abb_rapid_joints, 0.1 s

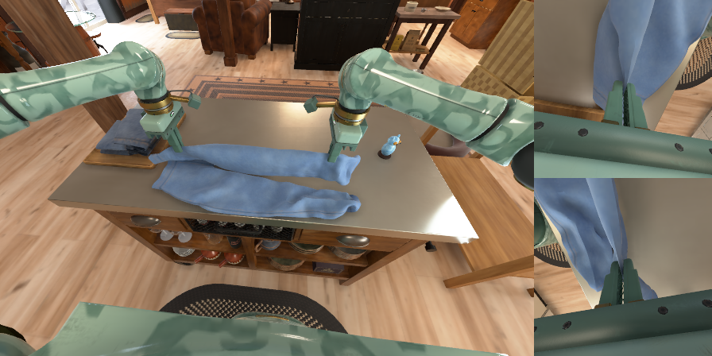R joints 88 29 -81 89 122 -115 8, 514 -130 1036, 1 2 -100, 100 -1 1, 4. L joints 95 50 -91 91 124 -107 -16, 513 297 1032, 0 0 -100, -100 1 0, 4. Torso joints 369. Base. Head 6 52. Camera 131 8 1405, 62 6 -78, 10 -100 0
T_ROB_R: MoveAbsJ [88.0,28.7,-81.0,88.9,121.8,-115.4,8.2], vmax, fine, tool0;
T_ROB_R: g_MoveTo 4.0;
T_ROB_L: MoveAbsJ [94.8,50.5,-91.3,91.3,123.6,-106.7,-16.0], vmax, fine, tool0;
T_ROB_L: g_MoveTo 4.2;
Set_torso [368.7];
Set_base [0.0,0.0,0.0];
Set_head [5.6,51.5];

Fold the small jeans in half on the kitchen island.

T_ROB_R: g_MoveTo 1.7;
T_ROB_L: MoveAbsJ [94.8,50.5,-91.3,91.3,123.6,-106.8,-16.0], vmax, fine, tool0;
T_ROB_L: g_MoveTo 0.0;
Set_base [0.2,0.0,0.0];
